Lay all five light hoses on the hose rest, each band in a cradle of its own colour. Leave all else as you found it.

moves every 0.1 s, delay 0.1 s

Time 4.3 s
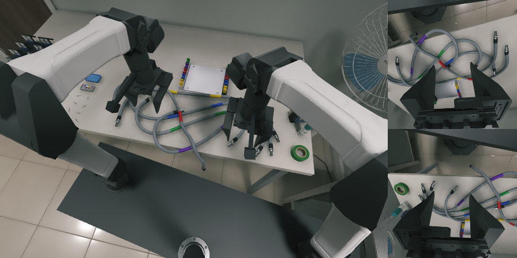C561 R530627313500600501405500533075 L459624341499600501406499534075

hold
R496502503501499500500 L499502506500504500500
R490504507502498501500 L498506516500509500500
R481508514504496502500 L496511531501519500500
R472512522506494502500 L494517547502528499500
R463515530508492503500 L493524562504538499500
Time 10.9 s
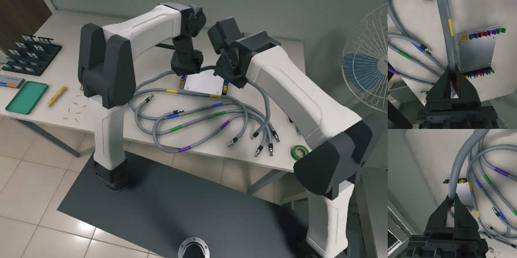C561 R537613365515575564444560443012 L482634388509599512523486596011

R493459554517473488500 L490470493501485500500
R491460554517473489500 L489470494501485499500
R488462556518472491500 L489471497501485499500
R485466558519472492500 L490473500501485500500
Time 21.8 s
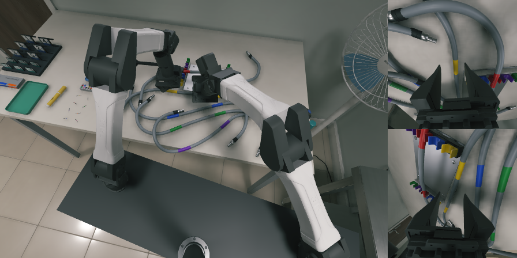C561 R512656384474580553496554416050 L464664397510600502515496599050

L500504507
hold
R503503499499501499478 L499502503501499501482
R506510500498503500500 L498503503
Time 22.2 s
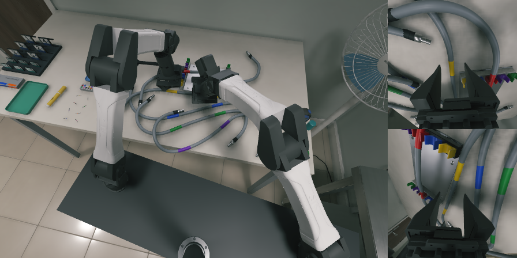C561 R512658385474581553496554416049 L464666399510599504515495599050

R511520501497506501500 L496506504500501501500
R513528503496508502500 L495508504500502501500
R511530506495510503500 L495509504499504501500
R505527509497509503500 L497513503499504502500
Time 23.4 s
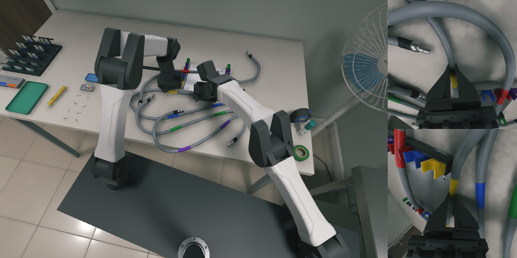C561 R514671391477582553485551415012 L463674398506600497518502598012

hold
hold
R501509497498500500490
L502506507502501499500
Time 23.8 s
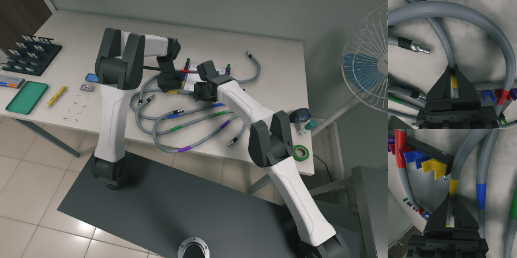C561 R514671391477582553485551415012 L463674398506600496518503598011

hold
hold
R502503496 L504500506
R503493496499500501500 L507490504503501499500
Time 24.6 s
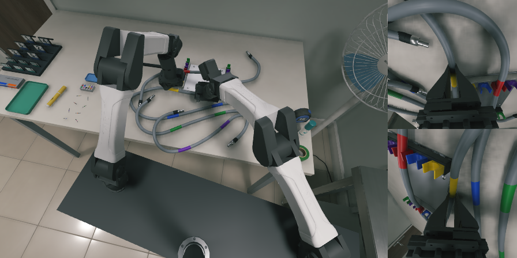C561 R517666387477583551485549414012 L466668398507600499519499598011

R519451511508499506500 L530456506502499497500
R512462525508498506500 L523465521501499497500
R504480532508498506500 L512484528500499498500
R498499529 L504506523499500498500
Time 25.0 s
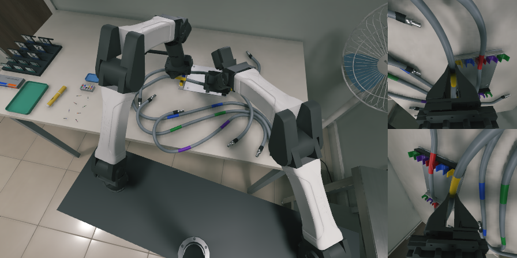C561 R524652391475578558481554418012 L475654404510599506519492598011

R495517516 L500520512497501499500
R495524507499497501500 L500524504496501500500
R496518503 L503518503
R496509503500498501500
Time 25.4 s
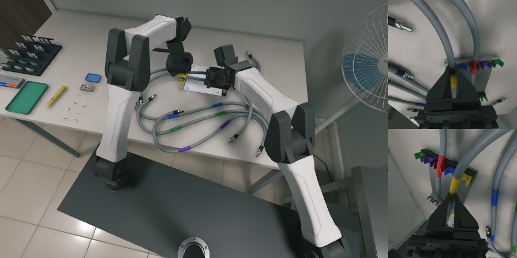C561 R524656396473576559480555419012 L474659408509600503518495598011

L503505501499501499500
hold
hold
hold
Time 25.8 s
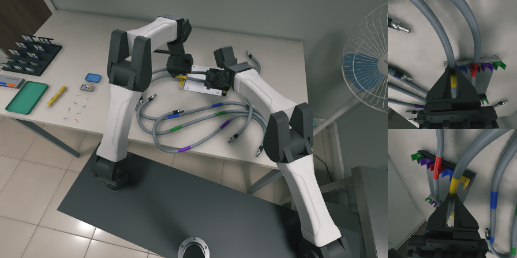C561 R524657396473576559480555419012 L474660408509600503518496598011

hold
R494503501 L501501496499501499500
R493506500500498501500 L500500492498501499500
R492509500 L500503491497501500500
R492511500499498501500 L501505494
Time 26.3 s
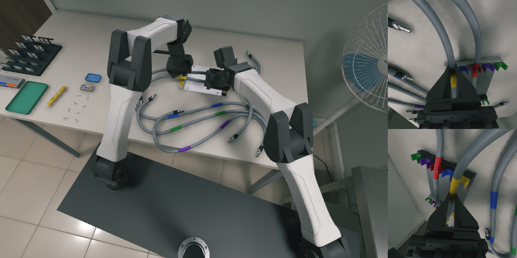C561 R524658396472576558480555419012 L474661407508600502518497598011

R492512500499499501500 L502512497498501499500
R492512501499499502500 L503518498497501500500
R493515499498499502500 L503522501497501500500
R494518499498499502500 L504522501497501500500
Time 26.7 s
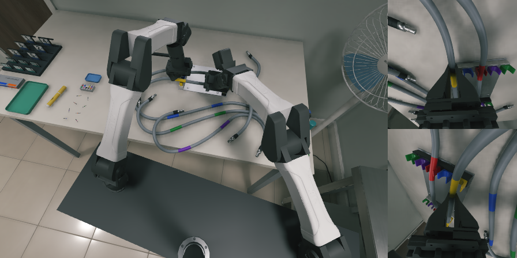C561 R523661396473577557480554418012 L473663405507600499518500598011

R494515500 L504516500
hold
L503506499
hold
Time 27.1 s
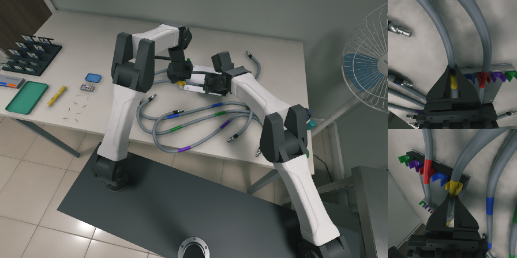C561 R523664395473578556480553417012 L474668406506600497519502598011

hold
R495504501500499502526 L503504498499501498527
R496503500 L503503498
R498499498 L503498499
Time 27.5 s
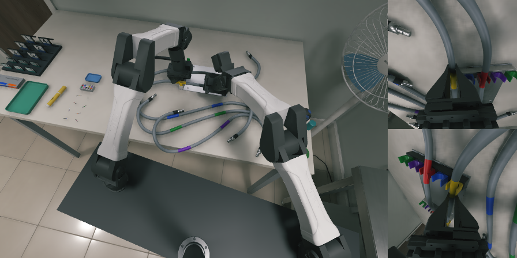C561 R523664396473578556480553417017 L474668406506600497519502598023

R500490495 L504489501
R502472492 L506476501
R502454493501499502504 L508464498499501499504
R502450491498495501500 L507462489498498499500
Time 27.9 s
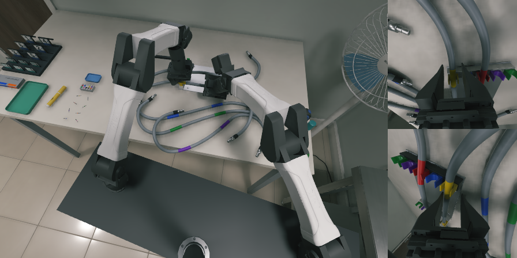C561 R523664393473579554481551416038 L474666407508600498519501598038

R503457485493489500504 L505464478498495498504
R506471475487484497500 L503471460498492497500
R509483465483480495503 L503479445499490495503
R510495460481479493500 L506487435500489494500
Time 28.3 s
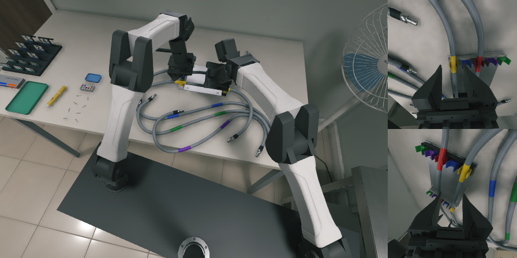C561 R524648394468578555484552416046 L476656403509600498517500598046

R511506456480479492500 L510493433503488493500
R512512455481479492500 L512497436505488493500
R512513456483480492500 L513500438506489493500
R512512459486481493500 L512502441507489493500
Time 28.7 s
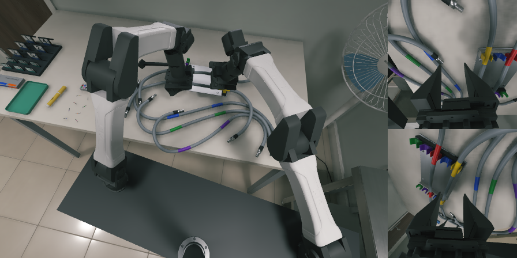C561 R527645386465585538501542409049 L476652380511599496510503599049

R511507464489482494500 L512503442507489493500
R510507467491482494500 L511505441507489493500
R510508469492482494500 L509507439506488493500
R510511470492482493500 L508508438505488493500
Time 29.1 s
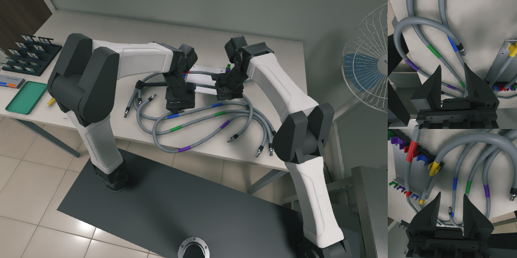C561 R530649375467592521518528406049 L477653359515599500504499600049

R511512471492481493500 L508509438505487493500
R510515472492479491500 L508511440505486494500
R510518473491478490500 L508514444506485494500
R509520477492479490500 L507517455506485495500
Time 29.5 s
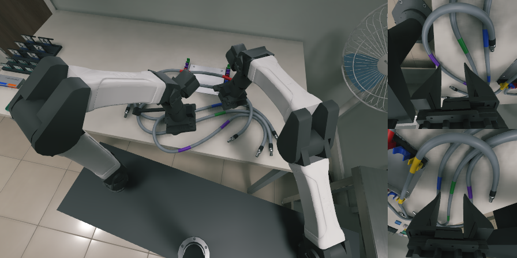C561 R533653366470595508535519408049 L479656337519598504498497600049

R508523481493481491500 L507520470505485495500
R505527485494486492500 L507521487503487498500
R502525490495491494500 L508520498502490500500
R501519495 L508514504501493501500
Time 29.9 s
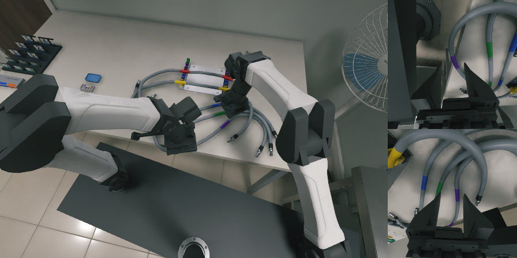C561 R535659361478597497551509414049 L479662323520598507489495599049

hold
R501505499
hold
R501504500500498500483 L502501503501499500479
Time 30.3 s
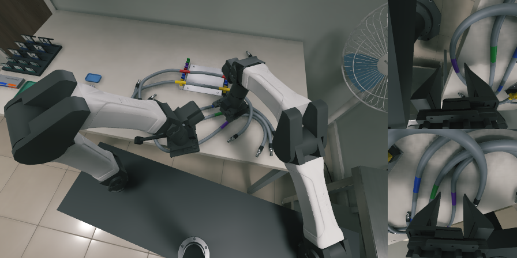C561 R535663359481598494554505416049 L480666324519598508484495599049

R504508502500493500500 L497504503500499501500
R507515503499489500500 L493509504499499504500
R504522503498488499500 L493516503497499507500
R502527501497490499500 L495522502495500509500
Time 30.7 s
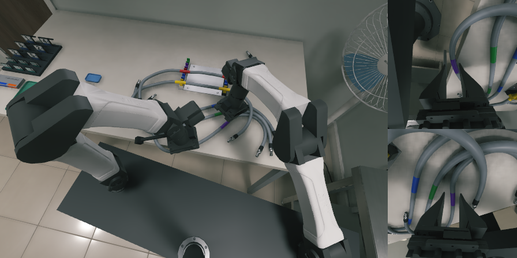C561 R536665359481598492556505418032 L480667324518598508483495598028

R499524498497493499500 L498522502495501509500
R499520496497496499490 L501519502496501507494
R499514497498498499500 L502514503498501505500
R499510498 L502509503499501503500
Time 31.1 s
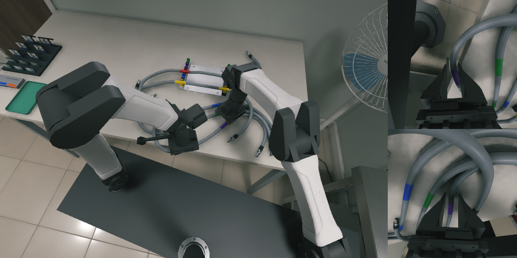C561 R536672359482598488562502422022 L478673324508600501483500599022

R499506499
hold
hold
R499505499499499500487 L501500503501500500486
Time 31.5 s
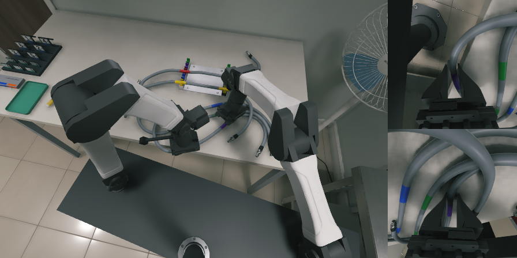C561 R536673359483598487563501422022 L478675324505600499483501599022

hold
hold
R501504498499500499495
hold
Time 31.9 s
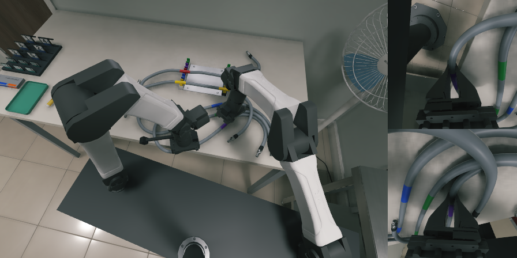C561 R535673359483598488563501422012 L478675324505600500483501598012

L500500502501501500490
hold
hold
R500493501502500502500 L500487506503501500500
R499480506505500505500 L500473511506500501500
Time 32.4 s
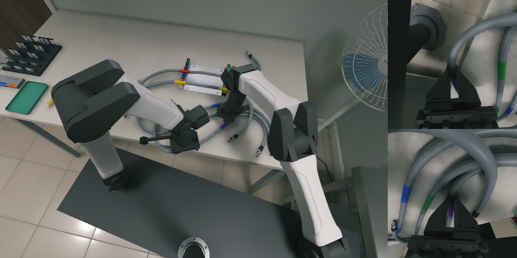C561 R535673359483598488563501422012 L478675324505600500483501599011

R496463517510500509500 L499456520510500501500
R491447530515500514500 L496445528512500503500
R487439540518501517500 L491439536514500504500
R484437547519501519500 L487438543515500505500
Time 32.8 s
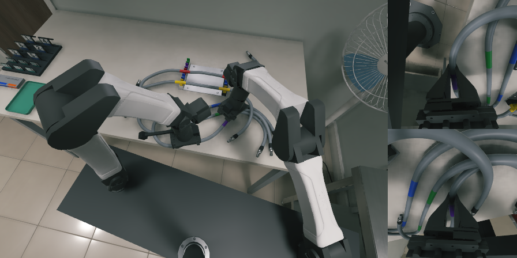C561 R536666362479598494562508422012 L480665329507600507482494598011

R484440548520502519500 L485440547515501506500
R485445544518503519500 L485442550515502507500
R489454537516505518500 L485445552516505507500
R492457534515508517500 L486446553516507506500
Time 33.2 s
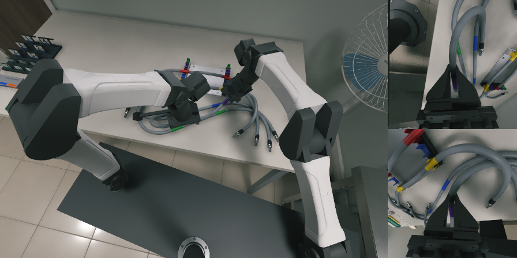C561 R535648376465593514556533424012 L478647342505597522479480596011

R496458530515510516500 L488446555516510505500
R497456528515512514500 L492446558516512505500
R499457526515514513500 L496447561516514504500
R499457525515516511500 L500449563516516504500
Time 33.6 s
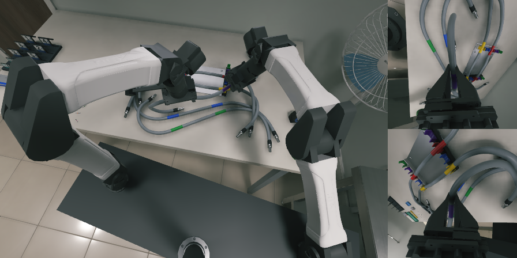C561 R535638383456586527544547424012 L475631358504593536484465592011

R501459523515517510500 L502452563516517503500
R502460522515518509500 L504453563516518503500
R504460522515519508500 L506453564516518502500
R504460522516520507500 L508452565517519500500
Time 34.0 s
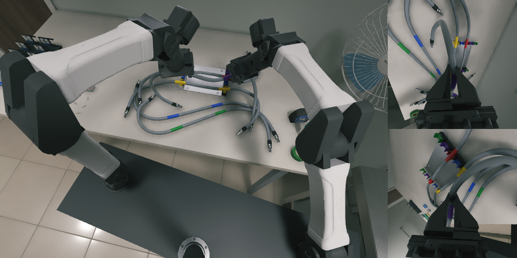C561 R536629386455579541529557423012 L474617375506587548495452587011

R505461523516521506500 L512453568517520499500
R504464522515522505500 L514455570517521498500
R503468522515522504500 L518458573517521497500
R502472522515523503500 L521460575518522496500
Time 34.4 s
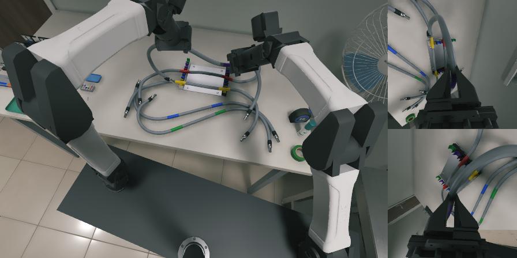C561 R537621390460572557513566426011 L475604393514580559506440580011

R500476522515524502500 L524465576518522496500
R499480523515525502500 L526470576518523495500
R497485525515526501500 L528475577518523494500
R495491526514526500500 L530479578518524494500
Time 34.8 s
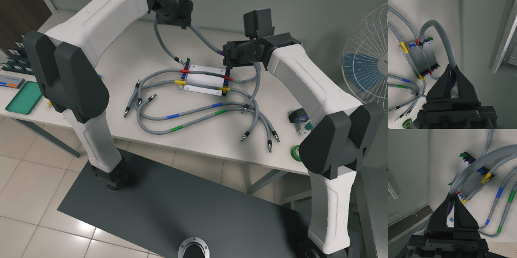C561 R536616394470564571498574432011 L478595414526570566516429569011

R493497526514527500500 L532486577518524493500
R492503525514526499500 L532493574518524492500
R496513525514524498500 L530509566516521493500
R501522525513519498500 L525523557512517494500
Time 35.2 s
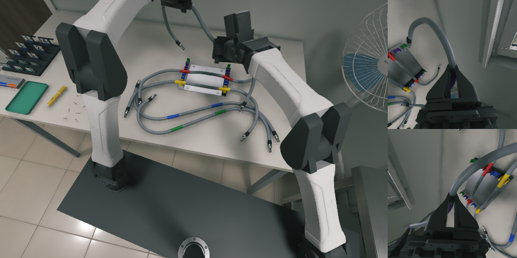C561 R531616401487556582485581443011 L484594437542560568524420556011

R511528525510512499500 L516538540506509497500
R517532524506505500500 L505547522500502501500
R520530522503498502500 L497554504493496504500
R520529520502494504500 L490559492488491507500
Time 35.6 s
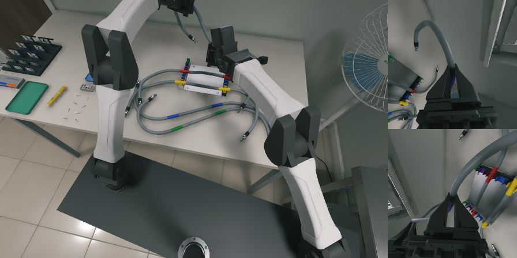C561 R533626407500550587480585451011 L488605450551556566527418550011

R515526519501489504500 L487558485485488508500
R511524519500487505500 L486560480483485508500
R508523519500485504500 L485564476481484508500
R506528519499485504500 L484569472478483508500
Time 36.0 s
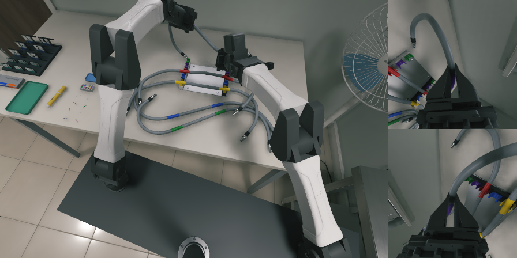C561 R541636412496552585479583448011 L486623446542568560528427563011

R503532517498484504500 L485573470476484507500
R500533517498485503500 L487574471476485507500
R498535514498486503500 L489569473477487506500
R495536511498488502500 L492560478479490505500
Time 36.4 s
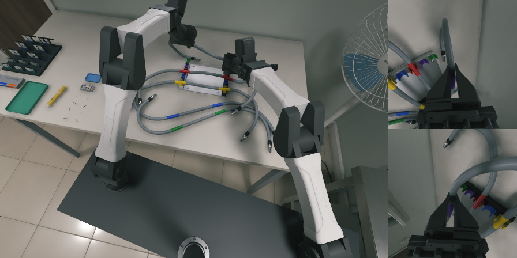C561 R545646416486555583482580444011 L483643440528582549523444580011

R493532506498491502500 L495546483484493503500
R493525503498494501500 L497533488489496502500
R493515502 L498522490
L500511494
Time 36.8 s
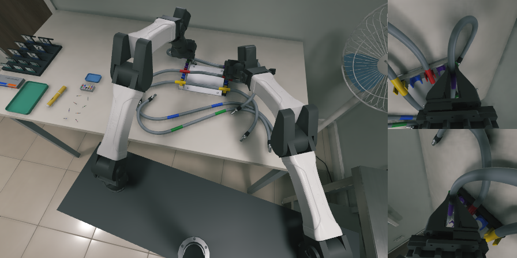C561 R546656419479557579484578440011 L481659435521591537519459589011

hold
hold
hold
R496506500 L503508497498499499500
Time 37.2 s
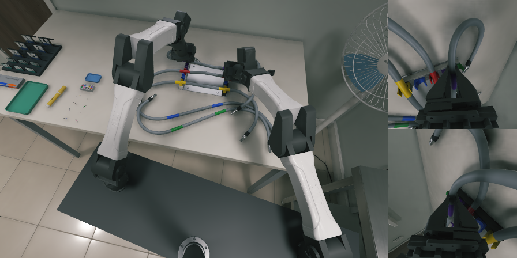C561 R545658419479557579485578440011 L480661434519592534519462591011

R497510500499497500500 L503514494497499499500
R498516499498497500500 L503520493495499500500
R498519500498498501500 L503524493495500500500
R497520500498498501500 L503523495496500500500
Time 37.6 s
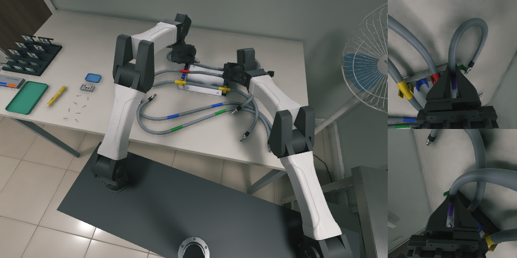C561 R546660419479558579485578439011 L480664433518593532519465592011

R496519500 L503521497497500500500
R496515500 L503515499
R496509500499498501500
hold
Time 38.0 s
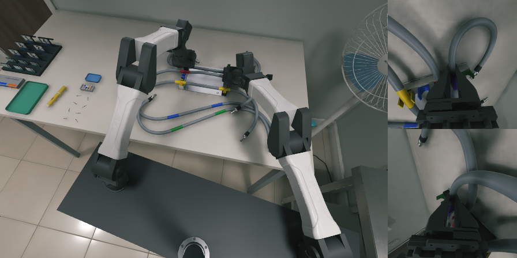C561 R546665419479559578485577438011 L480670432518594530519467592011

hold
hold
hold
R496505499499498501517 L503504498499500499526
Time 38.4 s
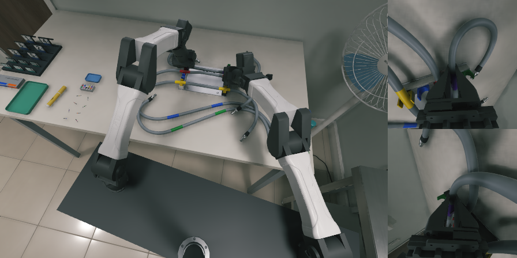C561 R546665419479559578485577438011 L480670432518594530519467592011

hold
R496507496
hold
R496509494496498500505
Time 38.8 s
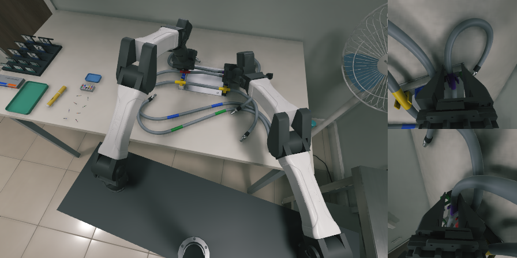C561 R546664420478557580484578440028 L480669433518593531519465592037

R498505491 L501501492
R498501486 L501493490
R496484481 L503478487
R493465479495497500505 L506463484496499499505
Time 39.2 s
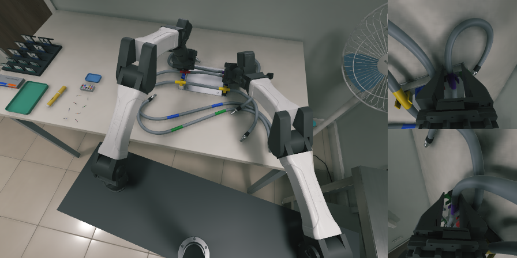C561 R546663419479557579484578439033 L481669433518593531519465592037

R492455478493494502500 L505456478495496499500
R493455477490491503506 L501458470494492499504
R495470469484488504500 L495470454491488499500
R493483461480486503505 L490483439490486499503
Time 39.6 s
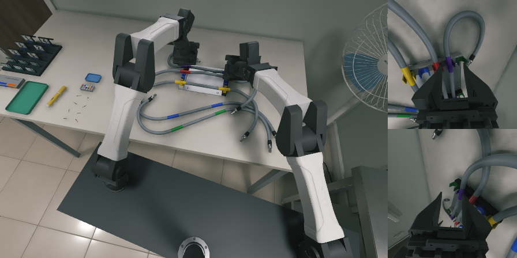C561 R545649415474559576485576436044 L482656429519593531517466593046

R493492455478485503500 L487492429490485499500
R492498452479485502500 L488496428492485498500
R492502451480486502500 L491495434496485497500
R492506451482487502500 L493495438499486497500
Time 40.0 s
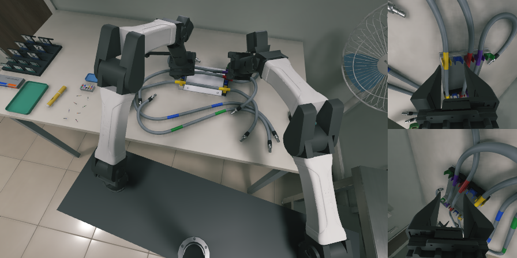C561 R544644405464570562492564424049 L478654406515597520506479598049

R492507453483488502500 L493497440500486497500
R492507455484488502500 L492499440500487497500
R492507458485488502500 L491501439500487497500
R492509459486488501500 L492503438500487496500
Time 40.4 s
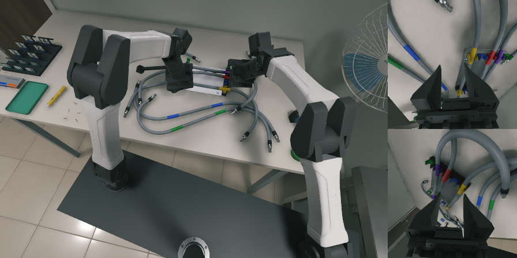C561 R542646393458577547499552414049 L475654385515597518496483598049

R492511458485488501500 L492506436499486496500
R493513458485488501500 L493508436499485496500
R492514457484487500500 L494511438499484496500
R491517456482486500500 L494515442498483496500
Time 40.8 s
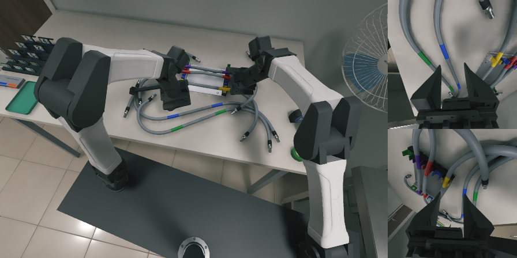C561 R540649382453582532508540409049 L472656363515598516486486598049

R491520461483487500500 L496519452498483496500
R491523468484488500500 L498521465498485496500
R491527475486491499500 L501521480498488498500
R492524483489494499500 L504519492498491499500
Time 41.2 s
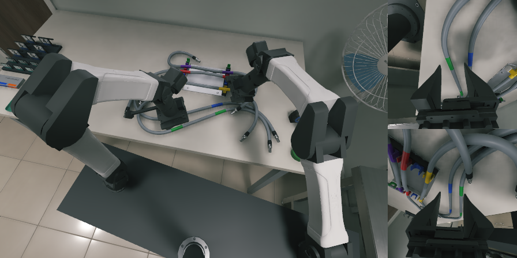C561 R538654374451586516518527405049 L470662347515598512474492596049

R494517488 L505514501499494500500
R496510492
hold
hold
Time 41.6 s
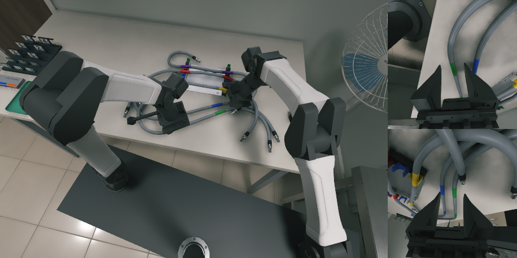C561 R536659371452587508521521404049 L470666345514599511469494595049

R496512498499496501477 L501503502500497500483
R494522499499494500500 L499506502499495500500
R492528499499492500500 L499507501498492501500
R492527500499491500500 L500508501497491501500
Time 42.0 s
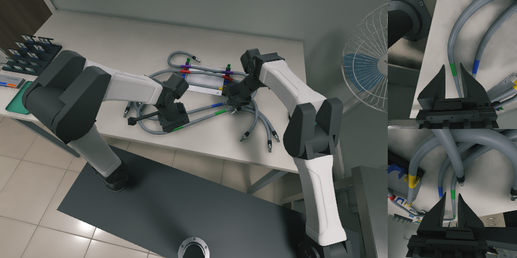C561 R535662370452587506523519405026 L470667345513599510467495594032

R490523501499492500500 L501513502496492503500
R489521500 L500519501494494504500
R489520498497496500500 L501521501494496505500
R490518496497498500496 L501519501495497504490
